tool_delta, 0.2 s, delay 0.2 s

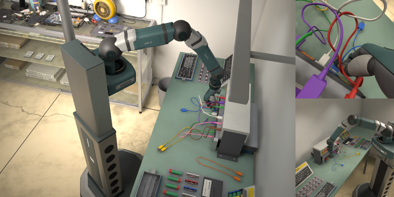R 409 1186 1170, 56 80 -21, -75 59 28, 0, tips 50 58 112, 20 56 123, 5 40 64. Base. Camera 1255, 0 69 72, 100 0 0

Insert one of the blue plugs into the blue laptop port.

R500499503502499500500t483505501i500488495m500500500 B500500499
